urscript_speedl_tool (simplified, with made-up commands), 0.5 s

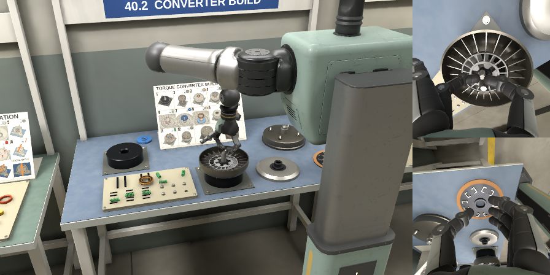R 608 705 1364, -13 99 -6, 22 -3 -98, 27, tips 0 -23 145, 23 22 146, 0 21 146, -23 22 146. L 61 725 1266, -6 100 4, 80 7 -60, 5, tips 0 13 130, 23 -102 130, 0 -9 131, -23 -102 129. Base. Camera 827, -1 47 88, 100 2 0

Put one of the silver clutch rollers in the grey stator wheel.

right: speedl(in_tool([0.000, 0.000, 0.000, 0.00, 0.00, 0.00]), a=5)
right: rq_move(200)
right: set_thumb([0.000, 0.000, 0.000])
right: set_index([0.000, 0.000, 0.000])
right: set_middle([0.000, 0.000, 0.000])
right: set_ring([0.000, 0.000, 0.000])
left: speedl(in_tool([0.002, -0.002, 0.044, 0.00, 0.00, 0.00]), a=5)
left: rq_move(255)
left: set_thumb([0.000, 0.000, 0.000])
left: set_index([0.000, 0.000, 0.000])
left: set_middle([0.000, 0.000, 0.000])
left: set_ring([0.000, 0.000, 0.000])
set_base([0.000, 0.000, 0.000])
